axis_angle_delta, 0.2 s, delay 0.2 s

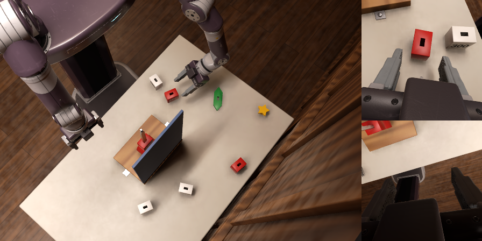R 359 -247 356, 0 0 -100, 0 -100 0, 94. L 365 169 72, -23 -68 -70, -95 31 0, 63. Base. Camera 775 -249 1487, -21 21 -96, 69 72 1

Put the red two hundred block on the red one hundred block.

right position: 0.0 0.0 0.0
left position: -0.1 0.3 -0.2; rotation: 0.37 0.13 -0.92 0.7
